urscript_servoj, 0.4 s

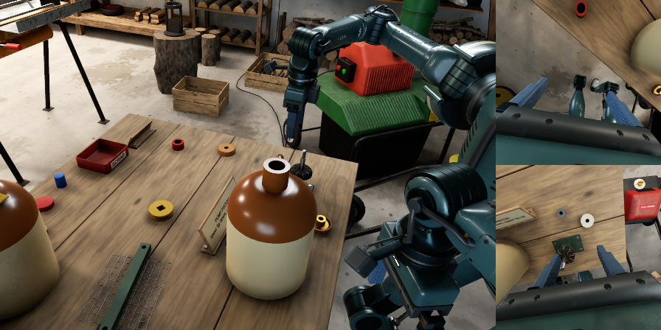R joints 111 75 -106 117 -84 92 -112, 382 -340 179, 1 -1 -100, -45 -89 1, 68. L joints 95 56 -83 125 99 -98 70, 358 202 200, 0 0 -100, 0 -100 0, 110. Torso joints 329. Base. Camera 607 493 665, -11 -80 -58, -99 10 4
servoj([1.9407, 1.3074, -1.8443, 2.0489, -1.4607, 1.6053, -1.9474]) # right
rq_move(97) # right
servoj([1.6661, 0.9743, -1.4456, 2.1875, 1.7342, -1.7059, 1.2294]) # left
rq_move(0) # left
set_torso([0.329])
set_base([0.000, 0.000, 0.0000])

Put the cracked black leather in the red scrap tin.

servoj([1.8712, 1.1994, -1.8358, 2.1707, -1.4777, 1.5244, -1.6303]) # right
rq_move(90) # right
set_base([0.000, 0.000, -0.0002])
